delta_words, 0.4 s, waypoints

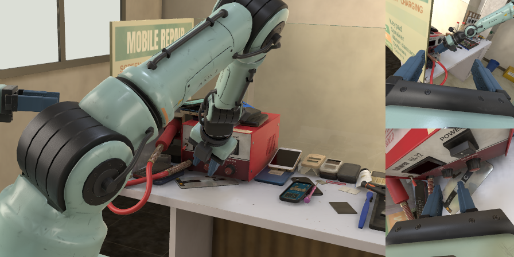R 43 376 1127, -11 76 64, 81 45 -39, 32. L -281 214 1014, 97 7 21, 22 -8 -97, 94. Camera 1184, 1 25 97, 100 -3 0

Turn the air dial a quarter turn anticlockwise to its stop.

R right 4 down 16 away 26 tipaway 0 L right 0
